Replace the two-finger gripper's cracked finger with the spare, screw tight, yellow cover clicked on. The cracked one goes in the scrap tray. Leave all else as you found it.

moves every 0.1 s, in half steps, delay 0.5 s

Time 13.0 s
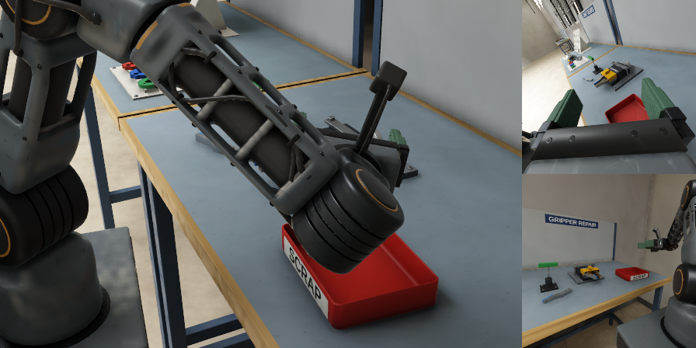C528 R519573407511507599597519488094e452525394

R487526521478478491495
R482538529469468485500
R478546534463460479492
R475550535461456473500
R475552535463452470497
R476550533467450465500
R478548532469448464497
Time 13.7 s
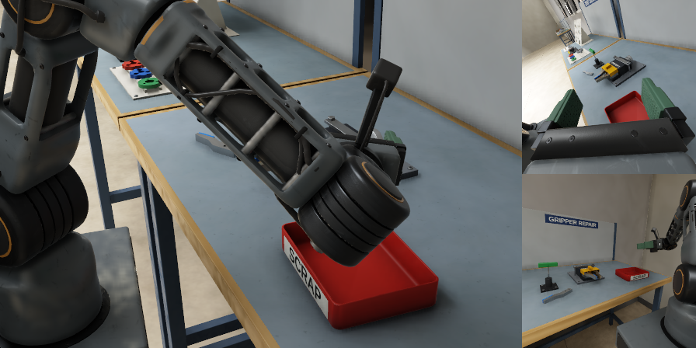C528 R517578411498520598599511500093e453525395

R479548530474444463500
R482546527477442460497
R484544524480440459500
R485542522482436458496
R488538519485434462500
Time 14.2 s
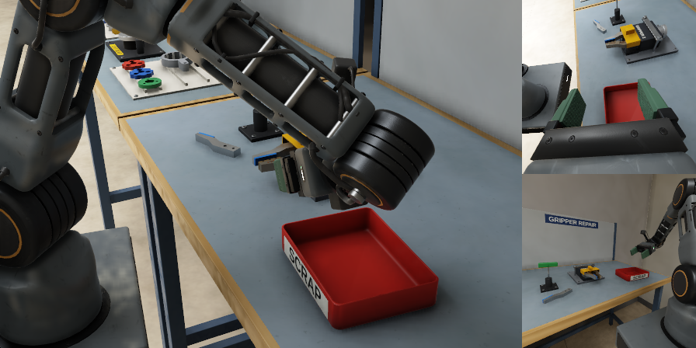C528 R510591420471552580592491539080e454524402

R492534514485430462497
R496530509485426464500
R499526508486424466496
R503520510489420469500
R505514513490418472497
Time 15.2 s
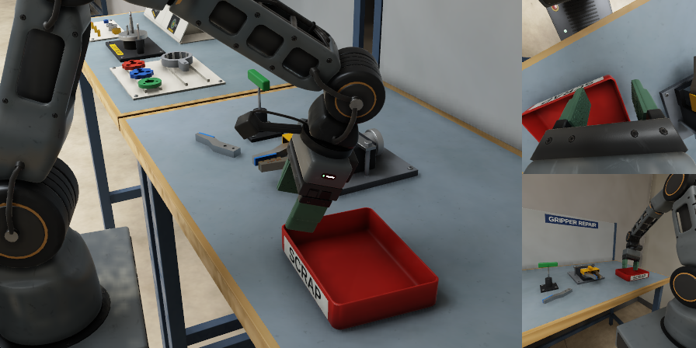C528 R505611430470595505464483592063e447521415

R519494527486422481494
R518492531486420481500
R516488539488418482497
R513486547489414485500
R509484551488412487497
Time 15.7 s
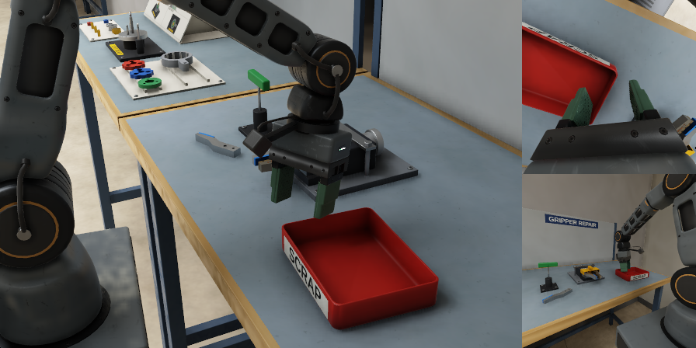C528 R508611435491598482412500547060e443520419

R504482558484410487500
R501480565482408486497
R497480570480408485500
R492478572477410482497
R490476578477410478500
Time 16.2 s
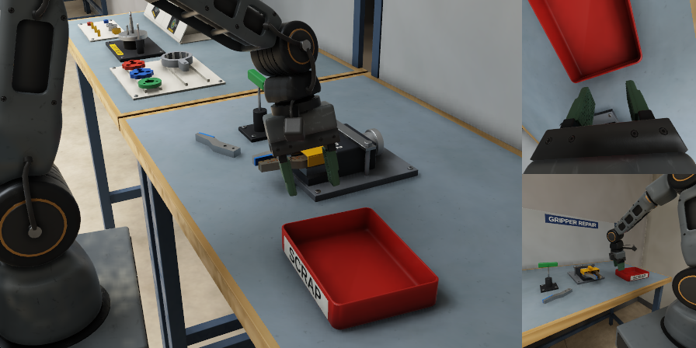C528 R513608447527594478409517462048e436518420

R489476580478412476497
R492478579483416474500
R493484575487422473500
R501494561492440477500
R506502543495460485500
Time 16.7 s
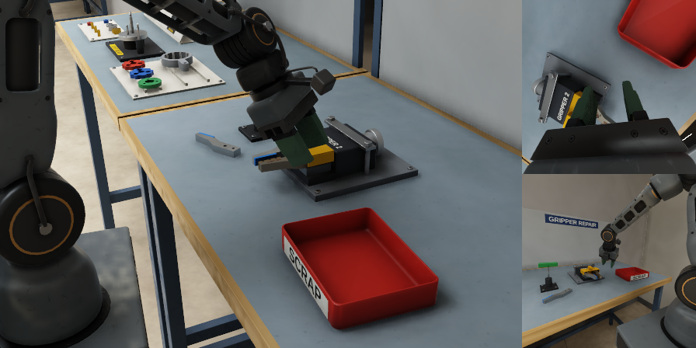C528 R512603466554584496474512404042e430517419

R506504522500480494500
hold
hold
R500498500500500500500
hold
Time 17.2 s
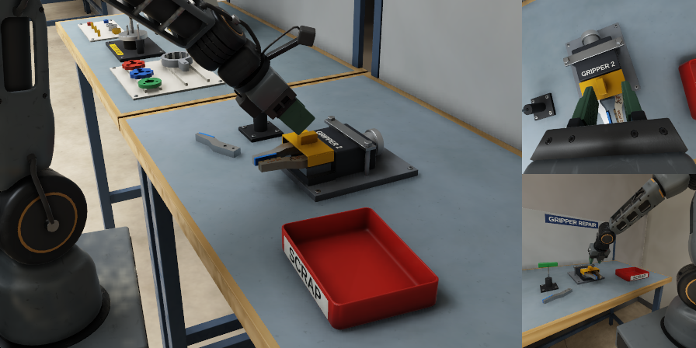C528 R511600484564573525537500407039e429517419

hold
hold
R507520505500498500500
R514538508
R520540510500498500500
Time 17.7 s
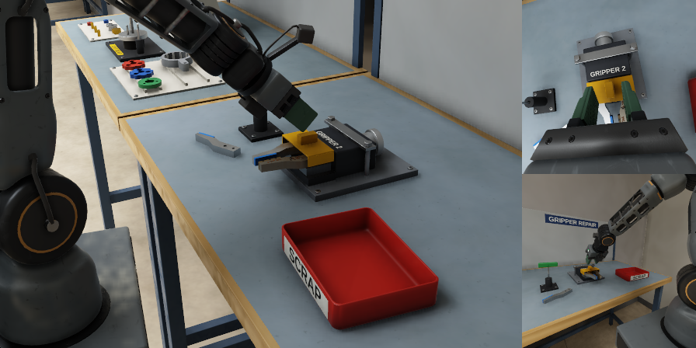C528 R511600485564572527540500408039e430517419

R520530510
R515518506
R507510503
R502502501
hold
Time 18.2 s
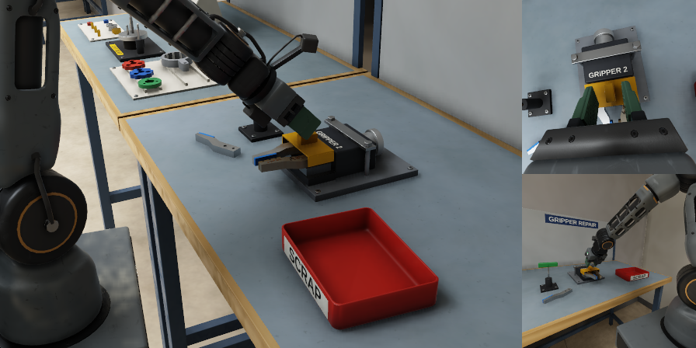C528 R514606486563572528541500409039e434519424

R500500500500500500461
hold
hold
hold
hold
hold
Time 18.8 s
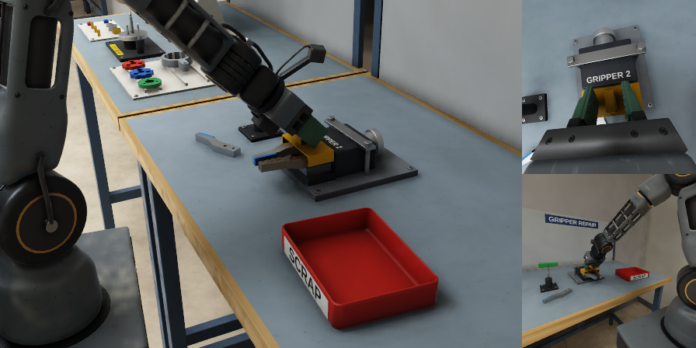C528 R515608487563572528541500409039e437519426

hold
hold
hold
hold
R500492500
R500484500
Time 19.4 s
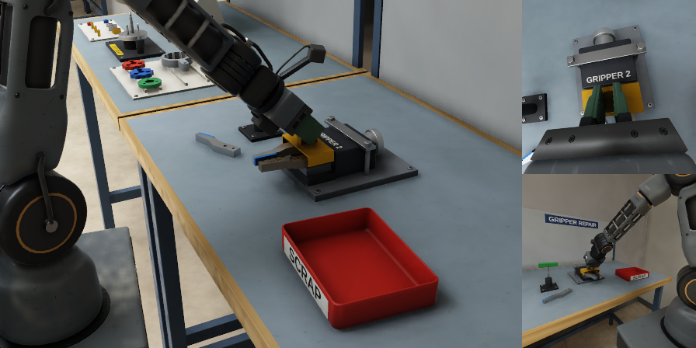C528 R515608487563572528541500409015e437519426

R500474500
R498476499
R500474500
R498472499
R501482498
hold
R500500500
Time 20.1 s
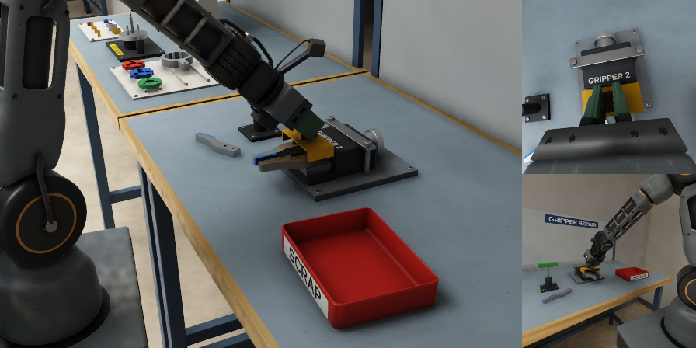C528 R515605487563572529541500409016e435519424

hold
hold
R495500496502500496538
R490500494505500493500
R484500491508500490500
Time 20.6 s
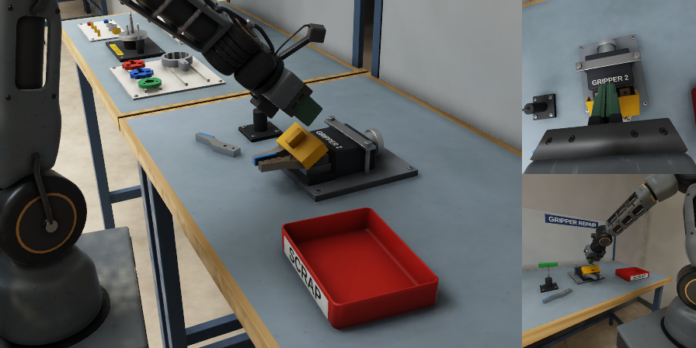C528 R515600487563572529541500409000e433518422

R481500492510500487500
R478500491510498487500
R478500491512498487500
R481500492511498489500
R486500497507500492500
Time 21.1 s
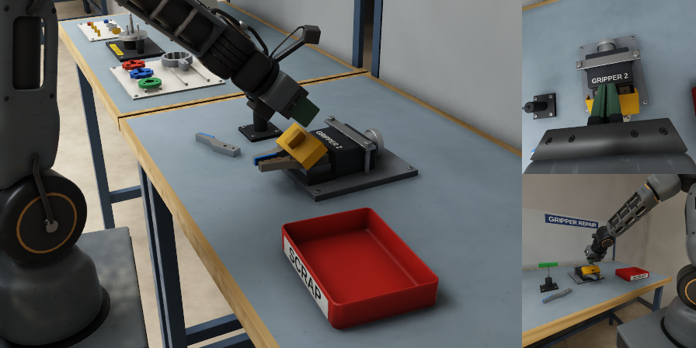C528 R513600485567567531541501409015e431518421

R494500498
R498500499501500498500
hold
hold
hold
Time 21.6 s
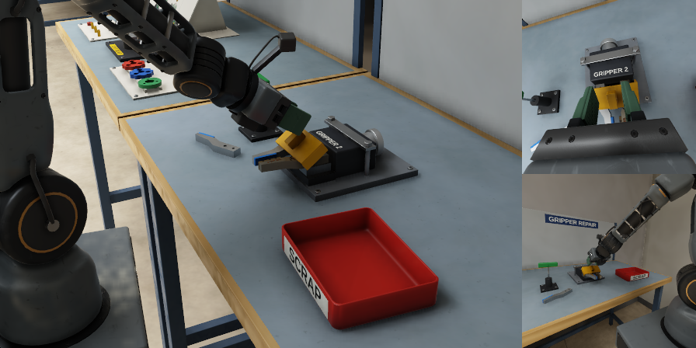C528 R508601484573558537542505409038e427517417

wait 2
R504512502497500497500
R507522503492502493500
R510528506
R510524506497502497500
R510516502
R506508502
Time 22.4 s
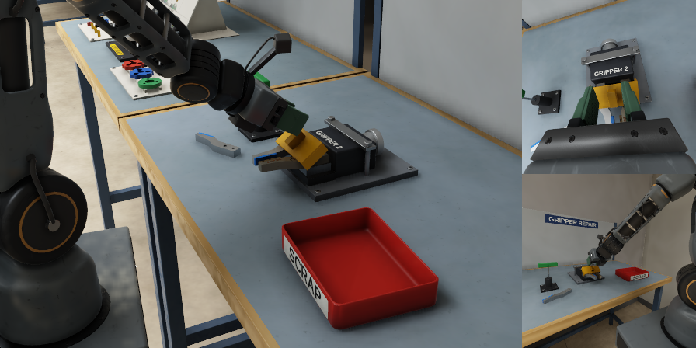C528 R508601483573557537542504409038e428517418

R502504501
hold
hold
R501500498500500500462
hold
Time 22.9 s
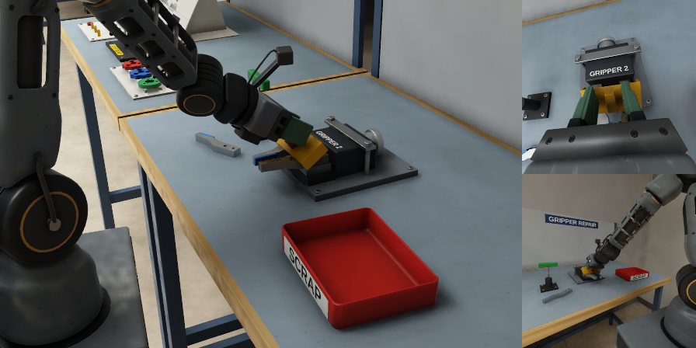C528 R510607485576556534541499409038e433518423

hold
hold
hold
hold
hold
hold
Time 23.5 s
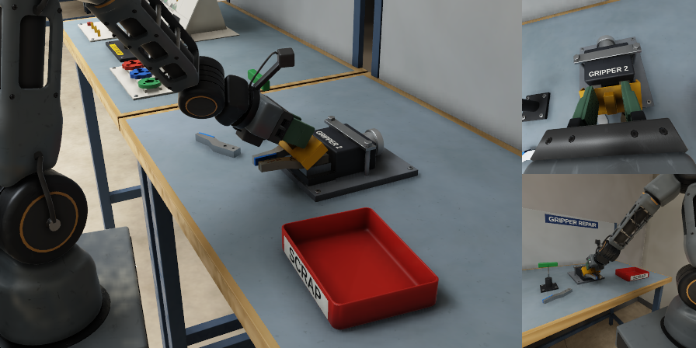C528 R510607484576556534541499409033e433518424

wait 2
R500484500
R500470500
R500466500
R500472500
R500484500
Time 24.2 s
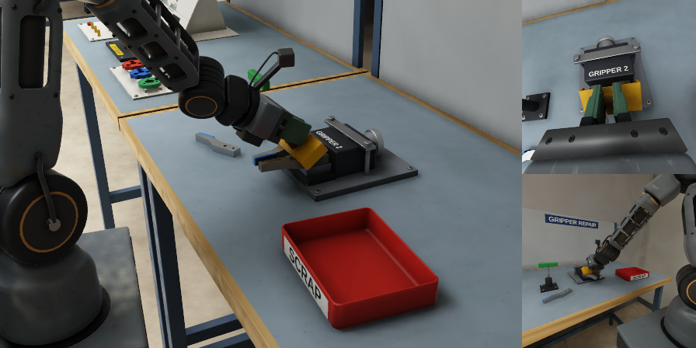C528 R510607484576556534541499409015e433518424

R500492500
hold
hold
hold
R493496497498504506500
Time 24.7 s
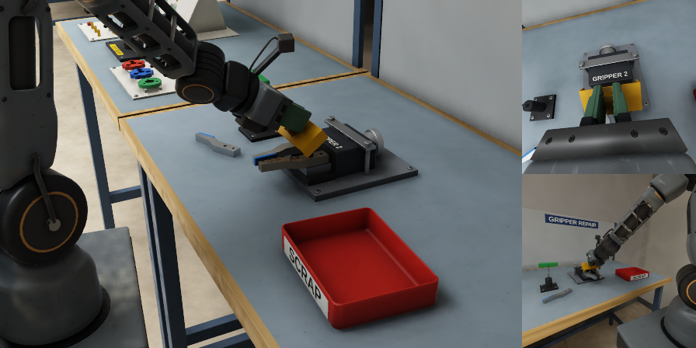C528 R510600485576556534541499409015e429517420

R481490494495506511500
R470484494493510517500
R463482496492512520500
R455480495491516527500
R447476493492518531500
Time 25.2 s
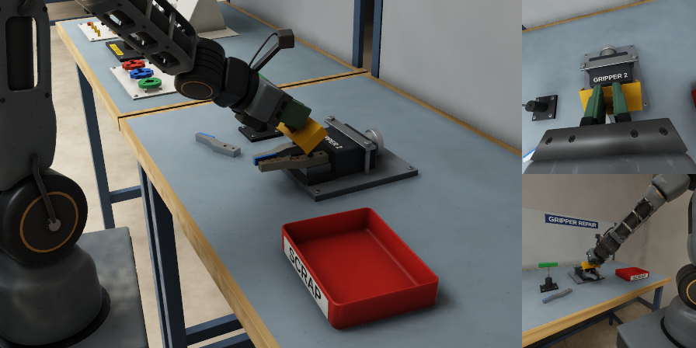C528 R510600484575557532540499408015e429517419

R438478492490518535500
R426494491492522542500
R415514491491526548500
R431542495495522539500
R456570497496514526500
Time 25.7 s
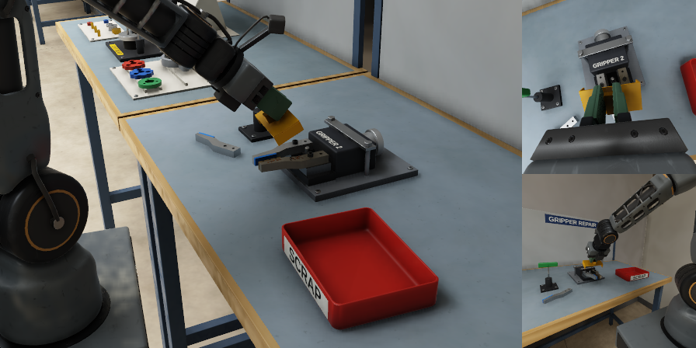C528 R497593483564575517527500404015e423517413

R479584498498508514500
R490582498499504508500
R494572500
R496562500
R498548499
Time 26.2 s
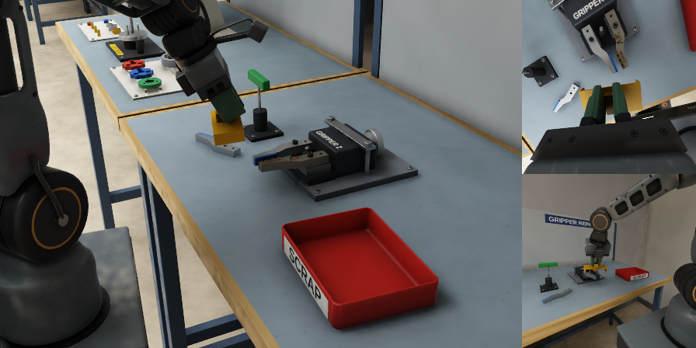C528 R481603481539592503510500400015e423517414

R500532500
R500518500
R500506500502502501500
hold
hold
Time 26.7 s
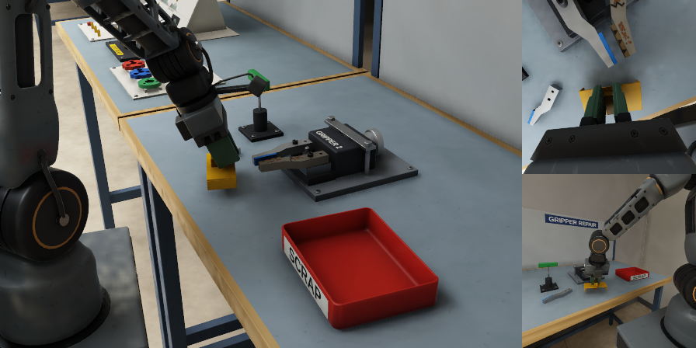C528 R480620481537593503509500400015e429518423

R500502500500500500523
hold
hold
hold
hold
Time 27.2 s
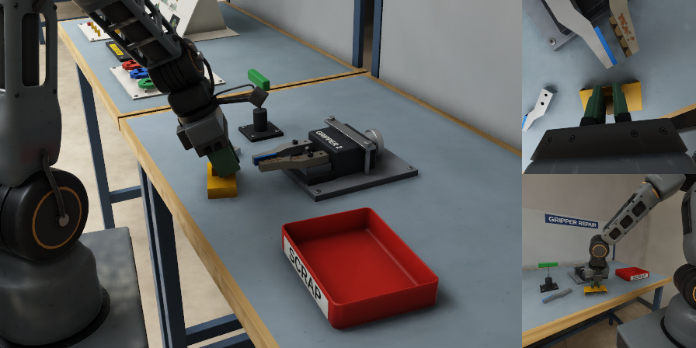C528 R480621481536593502508499400015e430518425

hold
hold
hold
R492478499
R484454502500502500500
R489442521500516504500
